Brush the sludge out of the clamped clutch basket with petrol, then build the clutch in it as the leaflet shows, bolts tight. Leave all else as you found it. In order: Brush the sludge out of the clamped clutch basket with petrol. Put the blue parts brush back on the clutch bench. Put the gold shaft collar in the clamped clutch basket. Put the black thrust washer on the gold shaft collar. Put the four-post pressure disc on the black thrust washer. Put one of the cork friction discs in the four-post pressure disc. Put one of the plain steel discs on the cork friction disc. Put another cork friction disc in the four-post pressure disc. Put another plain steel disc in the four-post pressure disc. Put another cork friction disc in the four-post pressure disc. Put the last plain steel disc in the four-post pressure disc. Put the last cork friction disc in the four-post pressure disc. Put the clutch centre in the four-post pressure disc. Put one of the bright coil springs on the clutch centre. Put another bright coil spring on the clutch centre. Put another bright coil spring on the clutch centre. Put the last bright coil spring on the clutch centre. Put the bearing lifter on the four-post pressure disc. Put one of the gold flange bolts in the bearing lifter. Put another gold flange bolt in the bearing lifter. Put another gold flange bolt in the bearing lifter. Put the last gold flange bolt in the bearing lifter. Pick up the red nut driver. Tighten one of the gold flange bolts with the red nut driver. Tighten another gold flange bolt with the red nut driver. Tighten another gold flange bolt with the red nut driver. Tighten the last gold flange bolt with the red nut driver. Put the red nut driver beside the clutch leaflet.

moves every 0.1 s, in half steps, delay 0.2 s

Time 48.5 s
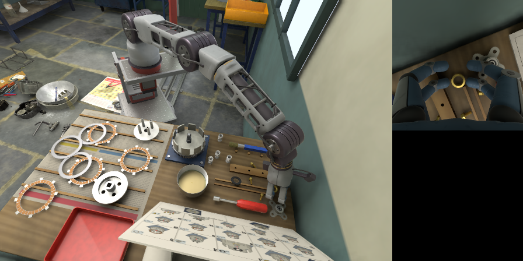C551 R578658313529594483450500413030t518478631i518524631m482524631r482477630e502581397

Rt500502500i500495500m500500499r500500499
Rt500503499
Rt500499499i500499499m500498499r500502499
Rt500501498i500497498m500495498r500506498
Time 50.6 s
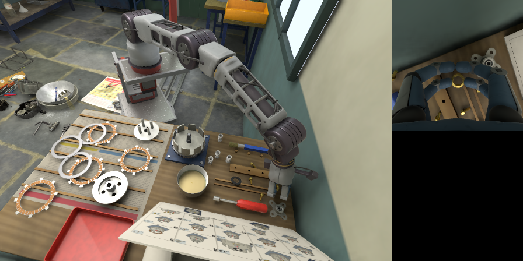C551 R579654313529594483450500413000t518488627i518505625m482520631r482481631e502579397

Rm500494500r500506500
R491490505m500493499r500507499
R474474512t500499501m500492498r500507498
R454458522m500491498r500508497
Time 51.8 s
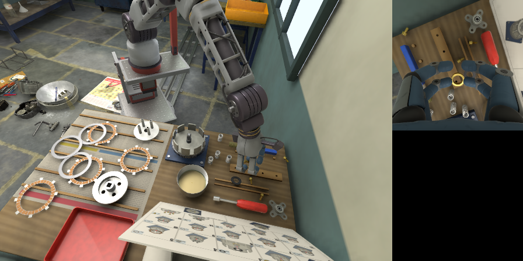C551 R549639329529594482450499413013t518485630i518514630m482519633r482481633e485535408

R406476549
R406478549501500502500m500485490r500515491
R406482549m500484490r500516490
R406486549r500517490
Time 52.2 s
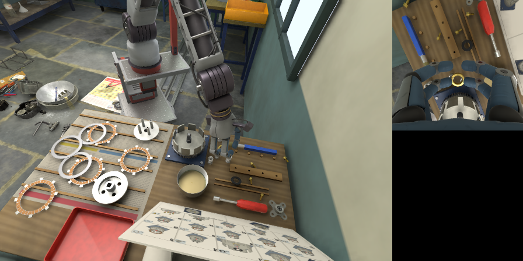C551 R531634338529594483450500413013t518485630i518514630m482519633r482481633e473520416

R407492546m500483490r500518489
R427506536501500504500
R459522523m500482489r500519488
R482526509m500481489
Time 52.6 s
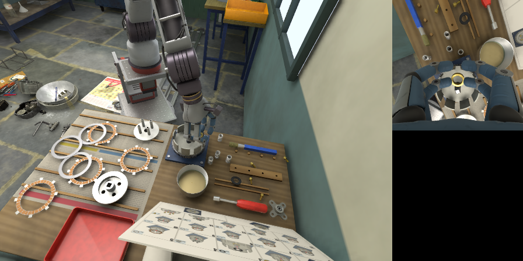C551 R509630350528594483450499413013t518485630i518514630m482519632r482481633e462509425

R492514502m500481488r500520487
R498506501m500480488r500521486
hold
Rm500479487r500522485
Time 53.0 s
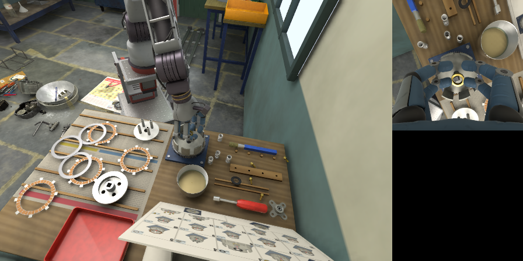C551 R502634353527595483450499413013t518485630i518514630m482519632r482481633e460509425

Rm500478486r500523484
hold
Rm500477485r500524483
Rm500476485
Rr500525482
Rm500475484
R501502502503500503500r500526481
R501506504507500510500m500474483r500526480
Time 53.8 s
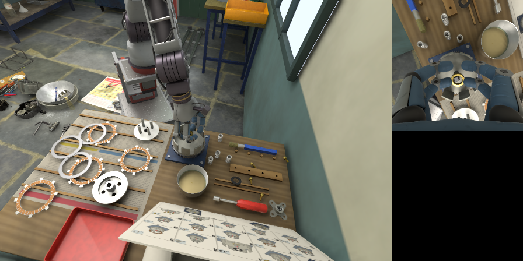C551 R503634353527595483450499413013t518485630i518514630m482519632r482481632e460509425

R502512506510498512500r500527480
R501518504507498508500m500473482r500527479
R501522502r500528479
R498526501m500472481
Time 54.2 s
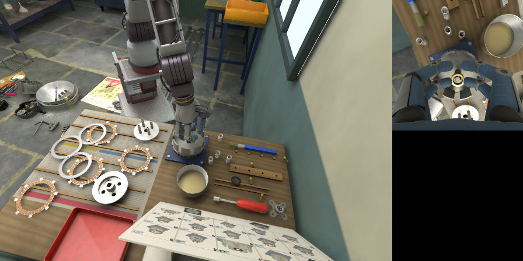C551 R503636354521597488451500413013t518485630i518514630m482519632r482481632e461510424

R498526501m500471480r500529478
R498526501
R498520501m500470479
R498510501
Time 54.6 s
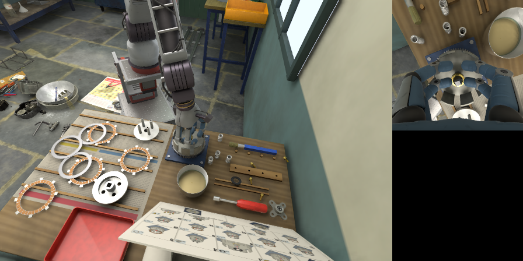C551 R503642354520597489451500413013t518485630i518514630m482519632r482481632e463513421

Rm500470478
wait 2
Rt500495500i500505500m500474479r500525479
Rt500492500i500508500m500478481r500522481
Ri500508500m500479481r500521482
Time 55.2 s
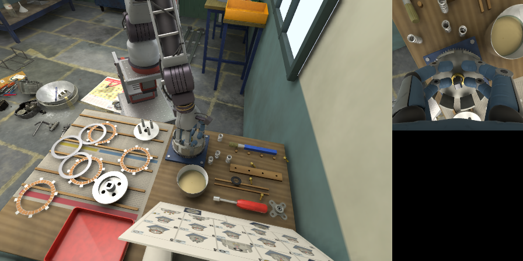C551 R503644354520597489451500413013t518485630i518514630m482519632r482481632e464514420

Rm500480482r500520483
Rt500496500m500481484r500520484
Rt500496501m500482486r500520485
Rr500519485
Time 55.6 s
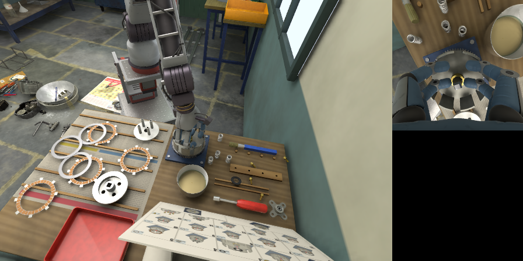C551 R503644354520597489451500413027t518479630i518522630m482519629r482480630e464514419

Rt500496502m500483488r500519486
Ri500501501m500484489
Rt500496502r500518487
Rm500485490r500518488
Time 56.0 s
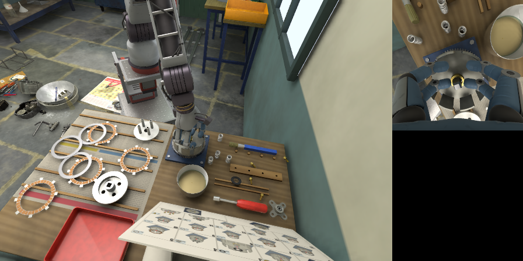C551 R503644354521597489451500413029t518478630i518523630m482519628r482480629e464514419

Rm500486491r500517488
Rr500517489
Rt500496502m500487492r500516490
Ri500499500m500487493
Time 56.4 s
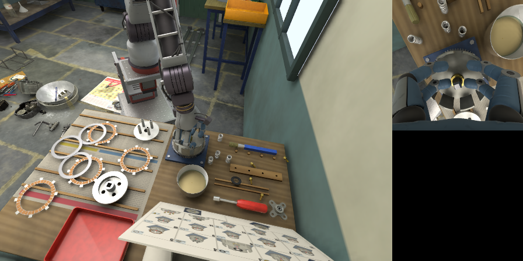C551 R503643354521597489451501413030t518478630i518523631m482519628r482480629e464514419

Rm500488494r500515491
R499502502499500502500m500489494
hold
Rm500490495r500514492
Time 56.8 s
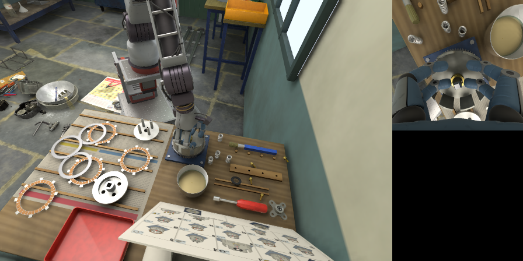C551 R503643354521597489450501413030t518477631i518523631m482519628r482480629e463514419

Rm500491495r500513492
Rm500492496r500513493
Rr500512493
Rm500493497r500512494
R499502502m500494497r500511494
Rt501497501m500499500r500501501
Rm500504503r500498502
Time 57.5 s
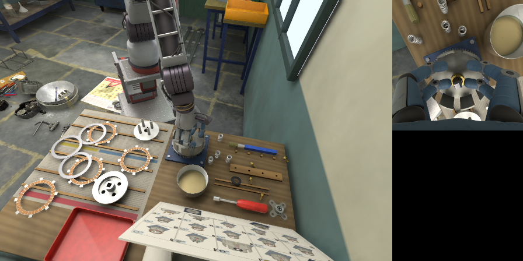C551 R503643354520597489450501413030t518477631i518523631m482519629r482480628e463514420

Rm500505503r500496503
Rt500499500m500506503r500494503
Rm500505502r500493503
Ri500502500m500505501r500493502
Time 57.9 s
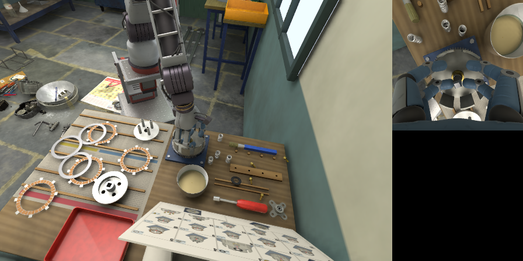C551 R502643354520597489450500413032t519475631i518523631m482517628r482485627e463514420

Rt500498501
hold
hold
Rt499499501m500501500
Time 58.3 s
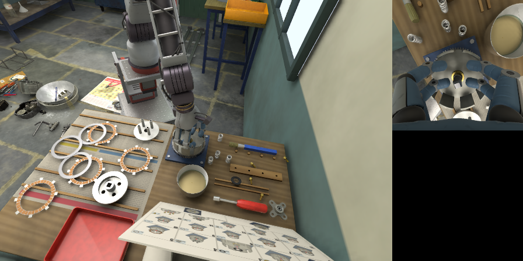C551 R502643354520597489451500413032t519475631i518523631m482523631r482478630e464514420

hold
Rt499499501
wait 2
R501482502t500495501i500503500m500503500r500497500
R501458502499498502500t500493501i500505499m500504500r500495500
R505446496497486503500t500496499m500504500
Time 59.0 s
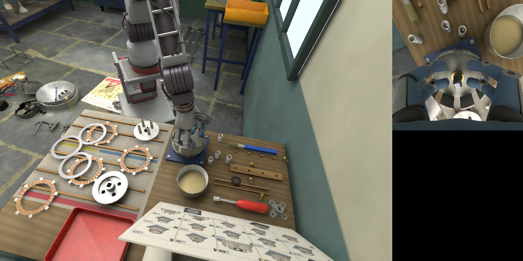C551 R502643354520597489450501413034t518475632i518524631m482525631r482476630e463514420

R512454492498470507500t500500499
R528472481497450511500t500502498i500501500
R543492471495434512500
R556508463497428511500
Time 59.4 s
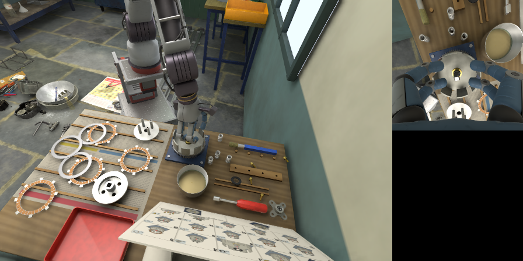C551 R504634354519598490460498408043t518470632i518529630m482528631r482471631e462510424

R563514459497426511500
R566524456499426511500
R568528455498426509500
R568534453500426506500
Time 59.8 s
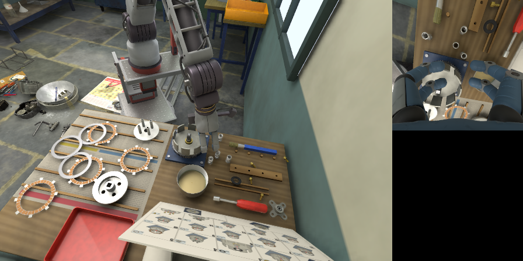C551 R515634346514599496512494401042t518471630i518529630m482529631r482471631e470518417

R568536455502426506500
R564540456501426504500
R563542459501426502500
R554544463502428501500
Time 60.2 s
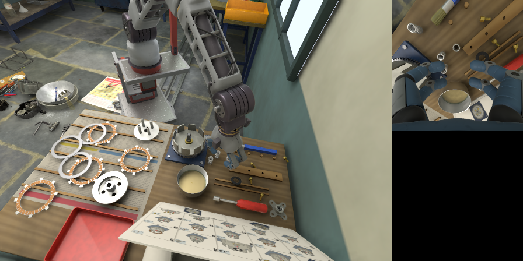C551 R529641336508600503563498422042t518471630i518529630m482529631r482471631e481535406

R545544470504432501500
R530536481504448501500
R516530489502466499500
R505516494499482498500
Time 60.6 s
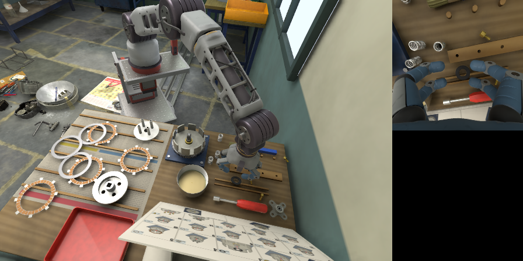C551 R542651328502599510596501470042t518471630i518529630m482529631r482471631e490556397

R501508498500492500500
R500502500500498500500
hold
hold
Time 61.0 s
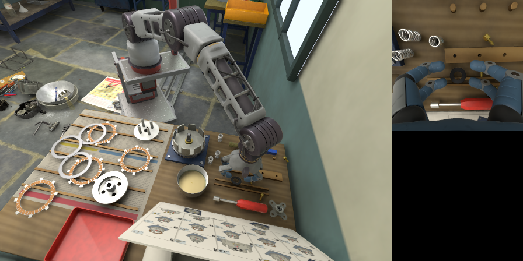C551 R543654327501599511598501483042t518471630i518529630m482529631r482471631e492563395

hold
hold
R501508502504500499500
R499518502510500499500
R499524502
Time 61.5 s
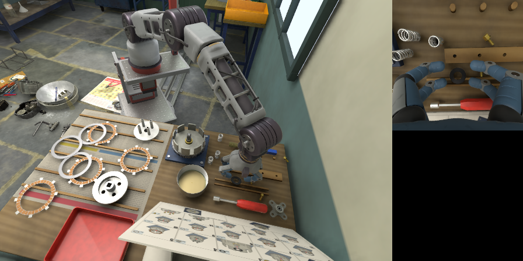C551 R543654327501599511598500482042t518471630i518529630m482529631r482471631e492563395

R501522502
R502512501
hold
hold
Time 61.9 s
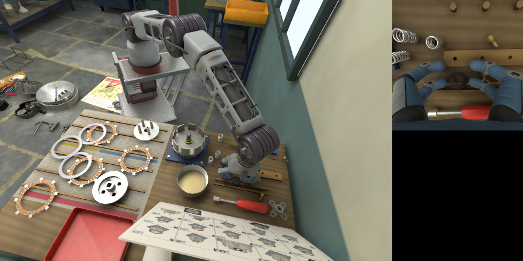C551 R543658328502599515598501482042t518471630i518529630m482529631r482471631e493568393

hold
Rt500504500i500497500m500496500r500503500
Rt500507500i500493500m500493500r500507500
Rt500510500i500490500m500490500r500510500
Rt500508500i500496500m500495500r500505500
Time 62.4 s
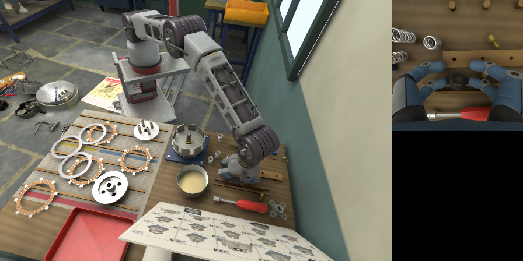C551 R543659328502599515598501482041t518472630i518529630m482528631r482471631e493568393

Rt501500500i500495500m500500499r500499500
Rt500499500i500496500m500500499r500500499
Rt500499500
Rt500503500
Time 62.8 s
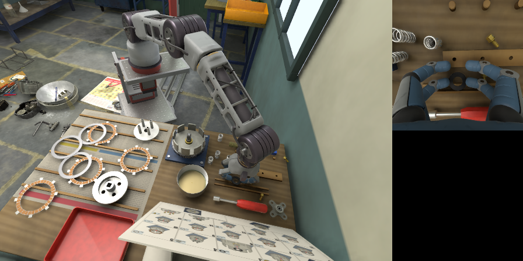C551 R543659328502599515598501482025t519480630i518521630m482523631r482476631e493568393

Rt500499500m500498500r500502500
Rt500501499i500497498m500495498r500505498
Ri500496498m500494498r500506498
hold
hold
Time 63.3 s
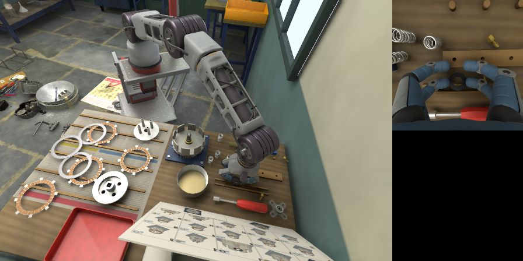C551 R543659328502599515598501482021t518480630i518517630m482523630r482476631e493568393

hold
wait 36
R500498500
R500490500
R500484500
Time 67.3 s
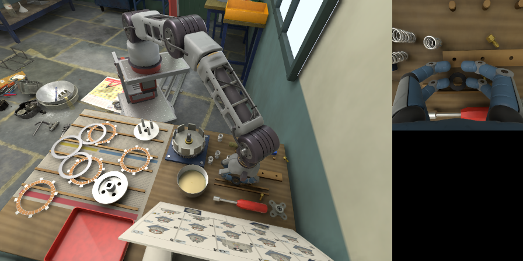C551 R543659328502599515598501482017t518481629i518514628m482523630r482476631e493568393

R500484500
R500488500
hold
hold
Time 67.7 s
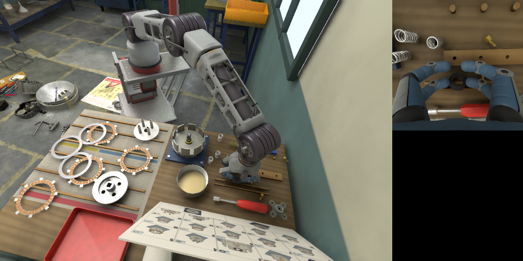C551 R543657327502599515598501482017t518481629i518514628m482523630r482476631e492567394

hold
hold
R490482507501506498500
R476464517505512496500
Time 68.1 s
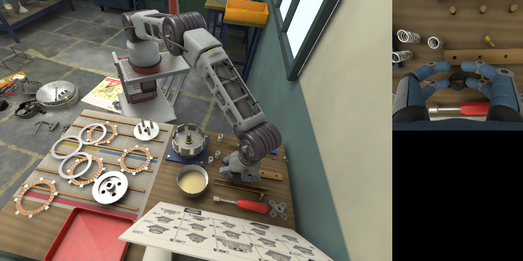C551 R543655327502599515598501482017t518481629i518514628m482523630r482476631e492567394

R457448529507514496500
R445448541509514495500
R433446549509516495500
R430454552510516497500
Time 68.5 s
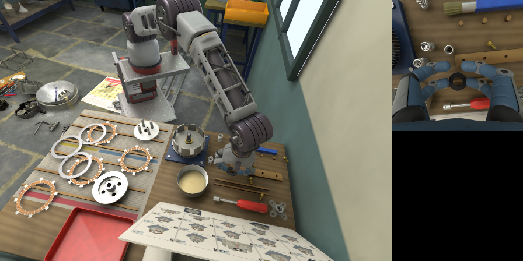C551 R536648333506598518597499474017t518481629i518514628m482523630r482476631e488556396

R428456552510516497500
R427460555510516497500
R425464556510516497500
R425468556510516497500
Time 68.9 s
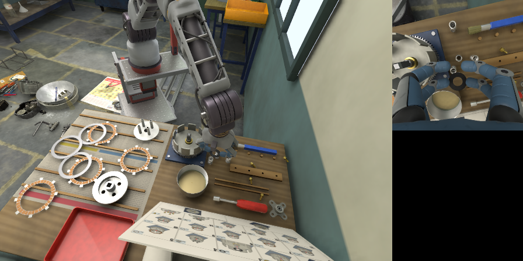C551 R521638344512597523593498463017t518481629i518514628m482523630r482476631e477536403

R427478555512516497500
R434490551513518496500
R455510532510514499500
R479524514506508500500
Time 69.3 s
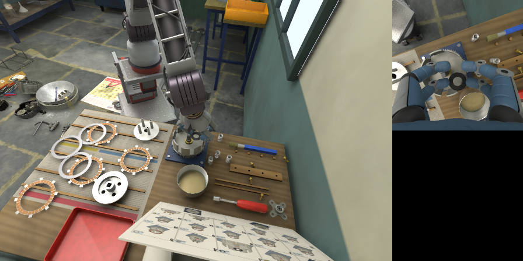C551 R505632357518594529587498451017t518481629i518514628m482523630r482476631e466522410

R493524504
R498510501
R500502500
hold
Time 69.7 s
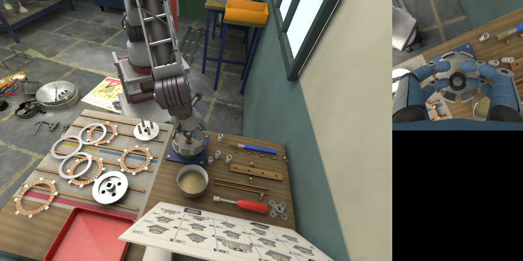C551 R501635360520593531584500446017t518481629i518514628m482523630r482476631e462521411

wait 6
R503510503
R504520505
R502526506
R501524502
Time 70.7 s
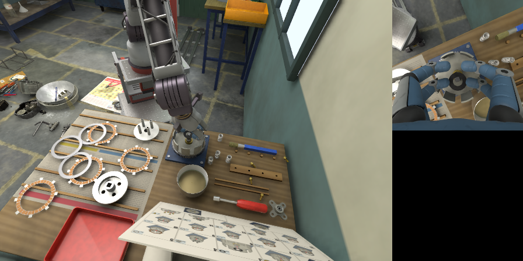C551 R501636360520593531584500446017t518481629i518514628m482523630r482476631e463521410

R500514500
R500504500
hold
hold
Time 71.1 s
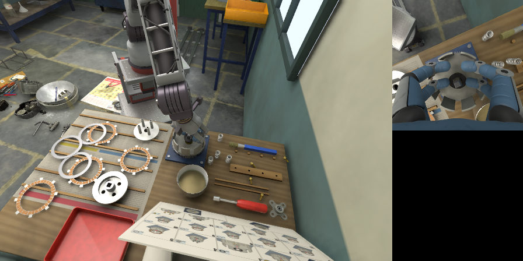C551 R501641361520593531584500446017t518481629i518514628m482523630r482476631e464523409

hold
Rt500498500i500503501m500497498r500504498
Rt500494501i500509502m500501500r500499500
Rt500492501i500513502m500505500r500496500
Rt500493501i500512501r500495500
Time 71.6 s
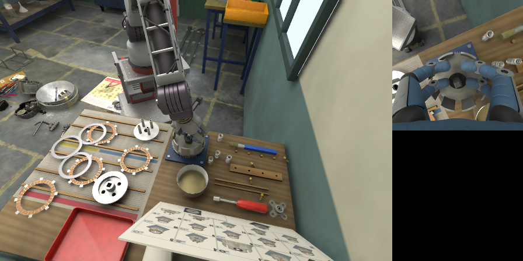C551 R501641361520593531584500446017t518481629i518514628m482523630r482476631e464523409

Rr500496500
hold
hold
hold
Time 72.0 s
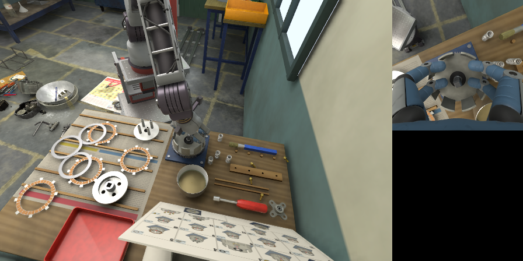C551 R501641361520593531584500446038t518473631i518527630m482527631r482472631e464523409

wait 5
R500488500
R500476500
R500470500
R500476500
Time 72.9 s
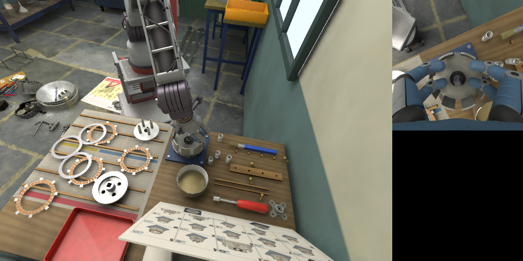C551 R501639361520593531584500446040t518472631i518528630m482528631r482472631e463522409

R500486500
hold
R500500500
hold
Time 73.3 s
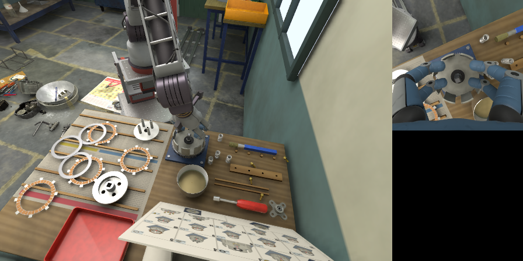C551 R501635361520593531584500446040t518472631i518528630m482528631r482472631e463520411

R500498500
R500486500
R500474500
R500480500
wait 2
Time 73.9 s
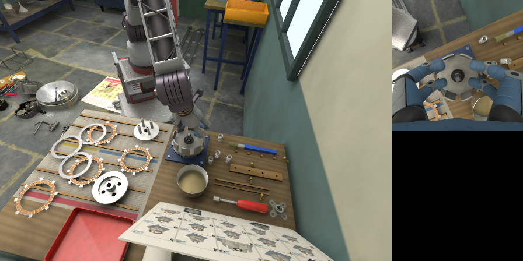C551 R501632361520593531584500446040t518472631i518528630m482528631r482472631e462519412

Ri500500501
Rt500495506i500505506m500506506r500495506
Rt500482514i500519514m500520514r500481514
Rt500465516i500535516m500536516r500465516
Rt500463510i500539510m500539510r500461510
Rt500475503r500473503
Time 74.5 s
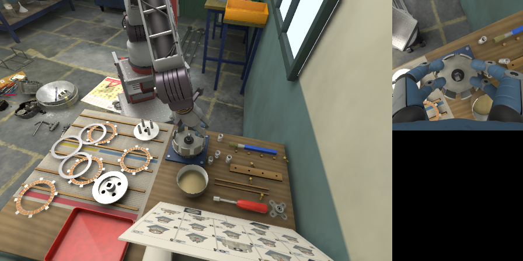C551 R501631361520593531584500446053t518466637i518534637m482535637r482465637e462519413

Rt500486499i500513499r500487499
hold
Ri500501500m500501500
R498496501498500501500t500504500i500498500m500499500r500502500
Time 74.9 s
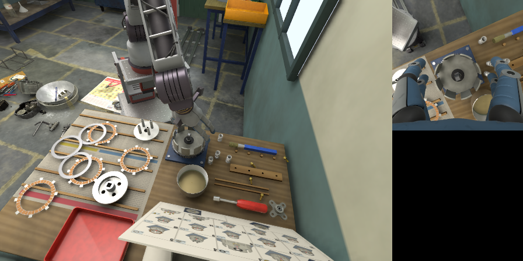C551 R501631361520593531584500446126t518428647i518573647m482573647r482427647e462519413

R488482503494496502500t500508500i500494500m500495500r500506500
R471468508490490503500t500511500i500491500m500491500r500509500
R441472517485484505500t500510500i500490500m500490500r500510500
R415486523481480506500t500508500i500489500m500490500r500510500
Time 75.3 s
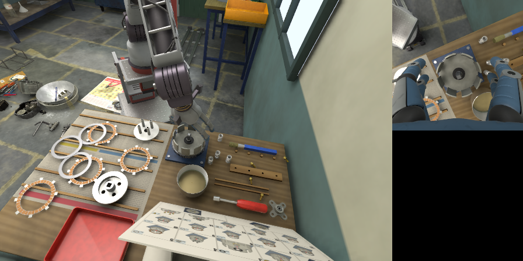C551 R500630361519594530585500447125t518430647i518571647m482572647r482429647e461517414

R403498526481480506500t500506500i500489500m500490500r500510500
R402508527481480508500t500504500i500489500m500490500r500511500
R400516529481482508500t500505500i500489500m500490500r500511500
R402522529483482507500t500506500i500488500m500490500r500511500
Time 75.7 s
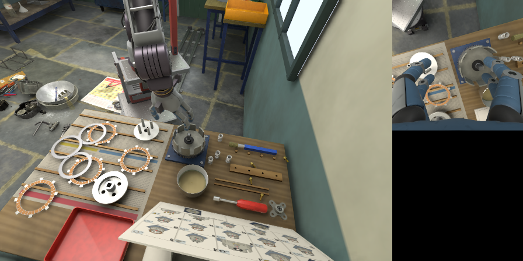C551 R481627366512598518592496461098t518442647i518556647m482558647r482443647e454508424

R405528526484480509500t500507500i500488500m500489500r500512500
R415534523484480511500t500508500i500489500m500489500r500512500
R441536517486484510500t500508500i500495500m500490500r500505500
R468534512490488507500t500508500i500496500m500496500r500504500
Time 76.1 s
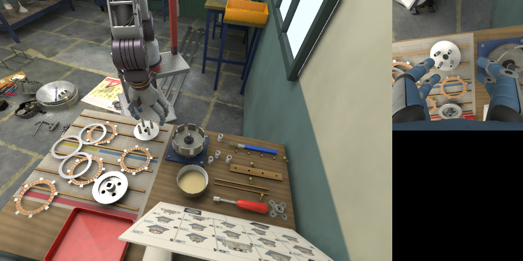C551 R460632372505600507597497476077t518450647i518543647m482546647r482456647e446503432

R487524506t500508500m500496500r500502500
R494510502499498502500t500497500i500498500
Rt500502499i500491499m500490499r500509499
Ri500499500m500499500r500501500
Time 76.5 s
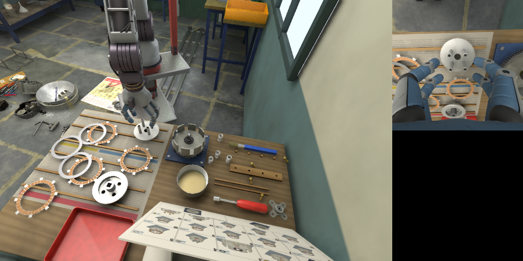C551 R454638374501600501598499483064t518458647i518538647m482539647r482461647e444503432

hold
Rt500501500i500502500m500502500r500498500
Rt500503501i500502500m500502500r500498500
Rr500499500
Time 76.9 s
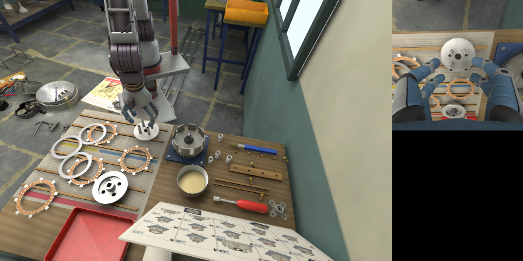C551 R453638374500600501599500483059t518460646i518535647m482535647r482465647e444503432

Rt500503500
hold
R500502500
R504514505498500501500
R505524509498498501500
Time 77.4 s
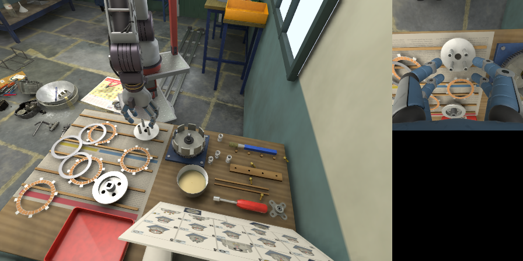C551 R454638374500600501599500483058t518463647i518537647m482537647r482463647e444503432

R502528508
R501528502
R500528500
R500526500
